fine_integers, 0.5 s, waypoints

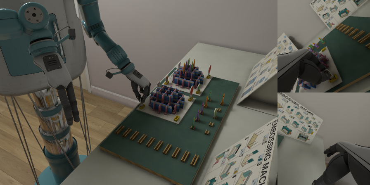R 473 19 329, 0 0 -100, 100 0 0, 96, tips 15 -12 123, 21 106 124, 4 106 125. L 235 367 71, 5 3 -100, -77 -63 -6, 0, tips 15 -40 124, 17 -53 126, 7 -45 63. Base. Camera 1008 -53 710, -73 38 -56, 48 88 -3
47304,1882,32924,-22218,-22208,3,9600,1502,-1199,12308,2122,10562,12426,404,10631,12533,23498,36683,7078,-27957,13252,-571,0,1490,-3995,12437,1694,-5266,12569,673,-4479,6269,0,0,0

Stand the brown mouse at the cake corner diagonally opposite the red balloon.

47281,1882,32949,-22216,-22211,0,9600,1500,-1198,12309,2123,10560,12426,403,10630,12534,23507,36677,5889,-27993,13205,-583,0,1790,-4995,12037,1860,-4269,12179,672,-4482,6346,-3,3,0
